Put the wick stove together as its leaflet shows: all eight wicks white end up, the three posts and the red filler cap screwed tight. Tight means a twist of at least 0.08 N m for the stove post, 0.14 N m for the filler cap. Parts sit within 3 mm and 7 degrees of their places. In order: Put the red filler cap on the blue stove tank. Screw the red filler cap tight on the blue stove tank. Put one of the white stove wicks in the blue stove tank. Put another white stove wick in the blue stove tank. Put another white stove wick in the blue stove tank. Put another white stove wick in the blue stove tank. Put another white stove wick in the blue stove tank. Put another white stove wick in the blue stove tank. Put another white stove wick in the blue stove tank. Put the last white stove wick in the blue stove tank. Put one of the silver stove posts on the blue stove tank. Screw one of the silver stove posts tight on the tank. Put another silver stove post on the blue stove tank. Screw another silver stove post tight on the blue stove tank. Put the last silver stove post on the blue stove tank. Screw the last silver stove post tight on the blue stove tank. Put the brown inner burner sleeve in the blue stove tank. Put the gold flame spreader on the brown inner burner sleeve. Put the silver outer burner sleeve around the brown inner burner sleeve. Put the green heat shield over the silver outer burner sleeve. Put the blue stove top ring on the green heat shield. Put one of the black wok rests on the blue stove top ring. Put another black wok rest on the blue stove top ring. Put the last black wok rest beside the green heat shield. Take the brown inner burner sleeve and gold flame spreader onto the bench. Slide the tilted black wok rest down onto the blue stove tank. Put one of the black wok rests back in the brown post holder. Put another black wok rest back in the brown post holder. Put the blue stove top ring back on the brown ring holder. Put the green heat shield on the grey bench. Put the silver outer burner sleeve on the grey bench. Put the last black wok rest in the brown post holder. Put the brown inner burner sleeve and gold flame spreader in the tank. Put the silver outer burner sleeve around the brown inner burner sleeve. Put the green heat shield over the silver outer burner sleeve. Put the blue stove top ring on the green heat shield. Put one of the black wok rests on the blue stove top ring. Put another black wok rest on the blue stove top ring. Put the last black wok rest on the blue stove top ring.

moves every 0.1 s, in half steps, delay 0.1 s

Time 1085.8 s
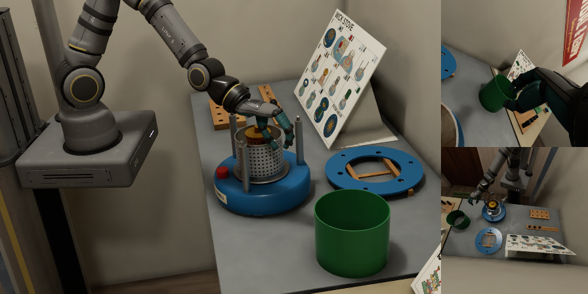C526 R521628514533591474573459446022t512522604i520557605m505557605e437547579

R533514400495452485500e538532384
R532522396497450484500
R532528396497450486500
R526534407498456488500
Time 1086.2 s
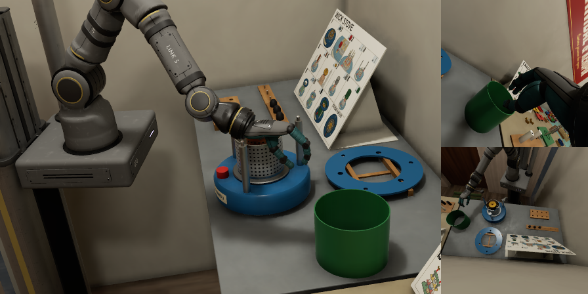C526 R527630497547586482581450470022t512522604i520557605m505557605e444551559

R521538422498462490500
R514538446500474492500
R508536468501484494500
R505526485
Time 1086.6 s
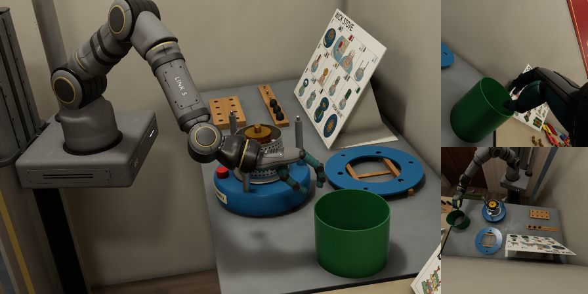C526 R531637485554584492583445488022t512522604i520557605m505557605e451564543

R501516494
R502506498
hold
hold
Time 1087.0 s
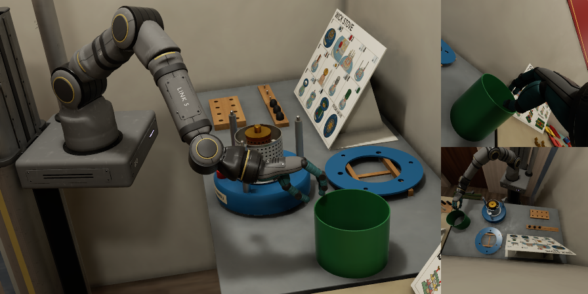C526 R532640483555583493582444489022t512522604i520557605m505557605e452568540

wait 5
R500514502
R500528502
R500542502
R500546502500498500500t500503500i500498500m500497500
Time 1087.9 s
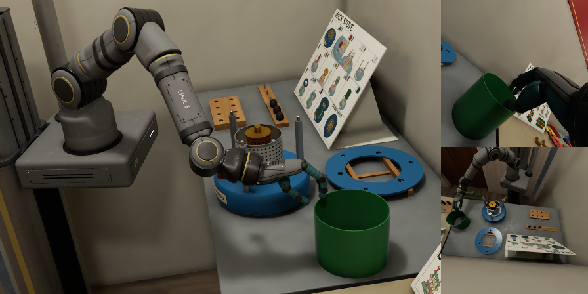C526 R532642484555583493582444489022t512522604i520557605m505557605e453569540

R498542502t500506500i500496500m500495500
R500532502m500495500
R500518502t500505500i500496500m500495500
Rt500505500i500496500m500495500
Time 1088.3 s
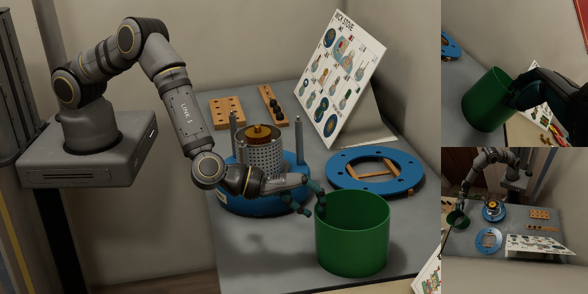C526 R532649484556583493582444489014t512527605i520554605m505553605e454573538

Rt500504500i500496500m500495500
Rt500505500i500496500m500495500
Rt500505500i500496500m500495500
Rt500505500i500496500m500495500
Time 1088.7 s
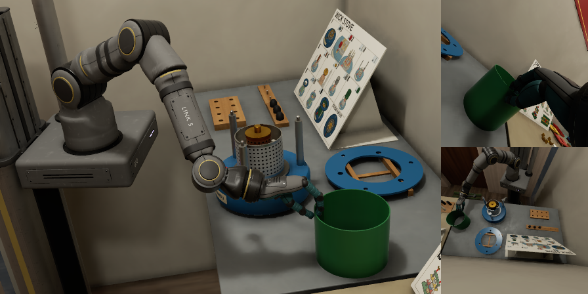C526 R532650484556583493582444490004t513531605i520550605m505547605e455574538

Rt500500499i500495500m500499499
Rt501505498i500499499m500497498
Rt501512496i499496498m499494497
Rt502519493i498494497m499491496
Rt502520492i498492497m499490495
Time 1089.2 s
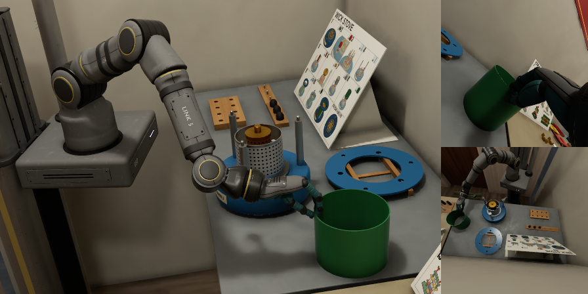C526 R532650484555583493582444489000t513534604i520547605m506545605e455574538

hold
Rt502517492
R500496500
R500492500i498491496m498489494
R500486500
R500480500
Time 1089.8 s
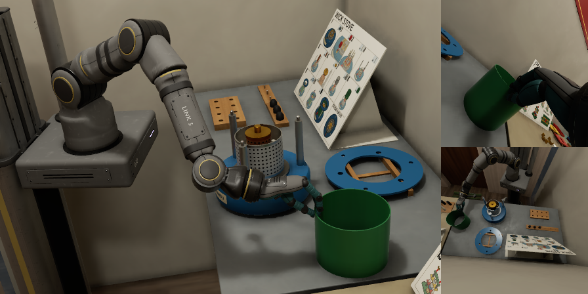C526 R532650484555583493582444489000t513536604i520547605m506545606e455574538

R500474500
R498470500
R498468500500500498500
R500470500
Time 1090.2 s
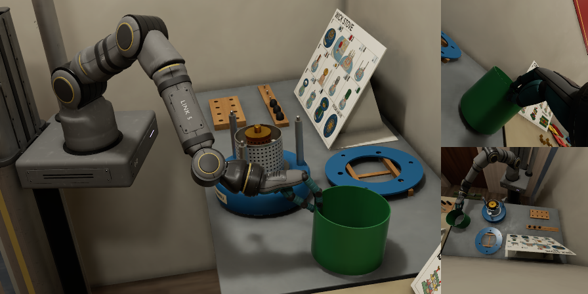C526 R532646484555583493582444489000t512536604i519547605m504545606e454571539

R500476500
R500484500
hold
R500496500
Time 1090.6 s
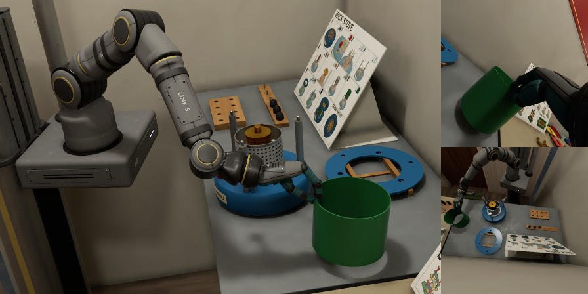C526 R532642484556583493582444489000t512536604i519547605m504545606e452569540

hold
hold
R495488505500498498500
R488480513500496498500
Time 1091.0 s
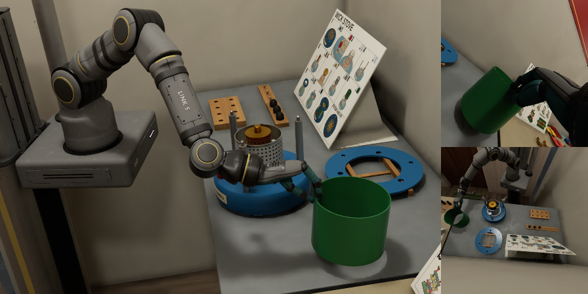C526 R532642484556583493582444489000t512536604i519547605m504545606e452569540

R482468522500492498500
R477462529500488498500
R473454536500486498500
R467446541500484498500
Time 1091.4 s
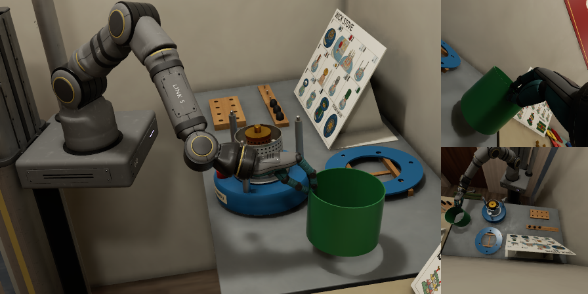C526 R529637487556583495582443493000t512536604i519547605m504545606e450565541

R465438548500482498500
R460430553499480496500
R457424560499478496500t502516493
R451416563499474496500
